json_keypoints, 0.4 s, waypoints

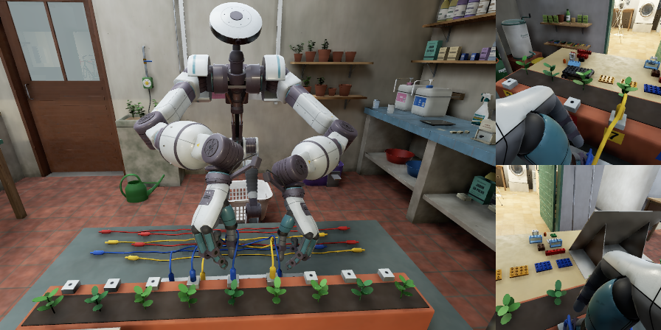R 995 -38 178, 21 30 -93, 77 -64 -4, 3, tips 22 41 153, 24 75 155, 9 55 93. L 927 119 99, 26 -41 -87, -76 -64 8, 2, tips 21 -42 153, 24 -75 155, 9 -54 93. Base. Camera 1457 -15 602, -92 5 -39, 5 100 0
{"right": {"points": [970.3, -74.6, 289.8, 986.0, -31.0, 178.5, 1004.0, -45.9, 177.7], "thumb": [21.6, 41.2, 153.1], "index": [23.6, 75.2, 155.5], "middle": [8.6, 54.7, 92.9]}, "left": {"points": [896.1, 168.4, 204.3, 918.5, 112.0, 100.1, 935.3, 126.2, 98.4], "thumb": [21.2, -41.9, 153.2], "index": [23.8, -74.7, 155.2], "middle": [8.7, -54.2, 93.1]}, "base": [0.0, 0.0, 0.000]}

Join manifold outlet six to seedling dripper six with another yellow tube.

{"right": {"points": [919.8, -137.1, 345.9, 920.1, -133.6, 225.4, 939.6, -146.1, 227.3], "thumb": [21.5, 41.5, 153.1], "index": [23.5, 75.0, 154.7], "middle": [8.6, 54.7, 92.5]}, "left": {"points": [861.0, 221.4, 288.0, 870.1, 202.8, 169.3, 888.6, 214.8, 170.9], "thumb": [21.2, -42.0, 153.2], "index": [23.5, -74.9, 155.4], "middle": [8.7, -54.2, 92.6]}, "base": [0.0, 0.1, 0.000]}
